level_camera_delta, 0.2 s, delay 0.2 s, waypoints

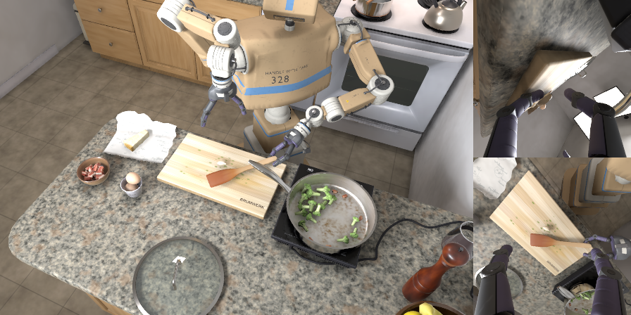R -49 845 868, 0 100 0, 93 0 38, 126, tips 0 -74 146, 0 74 147. L 130 1053 842, -69 42 -59, 31 -56 -77, 32, tips 0 28 146, 0 -21 145. Camera 2011, -1 77 63, 100 1 0

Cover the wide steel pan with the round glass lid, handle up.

R500500500500500500500 L500450520499500499503t500496500i500495501
